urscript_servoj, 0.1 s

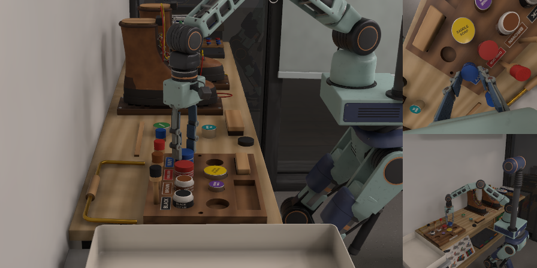R joints -23 51 20 71 -18 61 84, 536 350 70, 0 0 -100, 62 78 0, 45. Torso joints 329. Base. Camera 536 1825 687, -3 -93 -37, -100 3 1
servoj([-0.4072, 0.8828, 0.3512, 1.2366, -0.3094, 1.0715, 1.4581])
rq_move(171)
set_torso([0.329])
set_base([0.000, 0.000, 0.0000])

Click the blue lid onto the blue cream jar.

servoj([-0.4069, 0.8798, 0.3510, 1.2403, -0.3087, 1.0701, 1.4582])
rq_move(152)
